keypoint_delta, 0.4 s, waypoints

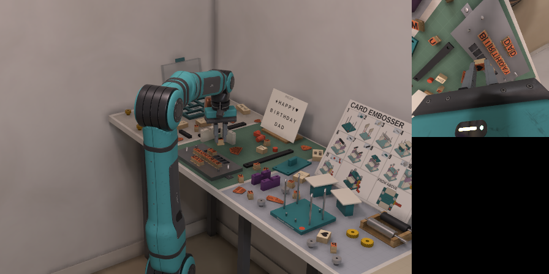R 58 999 2186, 1 100 -1, -98 1 -19, 19. Camera 1904, 0 41 91, 100 0 0

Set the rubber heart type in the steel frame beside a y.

R453540583477501506521500498
